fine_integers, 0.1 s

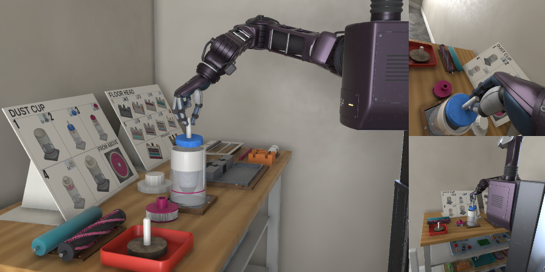R 476 -131 222, 0 0 -100, 98 21 0, 5, tips 12 29 105, 21 46 106, 5 47 104, -9 35 48, -18 34 43. Base. Camera 451 968 381, -1 -98 -18, -100 1 0
47578,-13072,22198,-19718,-24435,-51,456,1182,2915,10461,2075,4586,10624,462,4677,10441,-863,3472,4752,-1796,3416,4292,0,0,0

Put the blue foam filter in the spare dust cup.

47682,-13859,22116,-19897,-24318,5,0,1453,3926,10130,1876,3927,10413,540,4414,10299,-883,3490,4740,-1759,3417,4275,-5,-1,-1
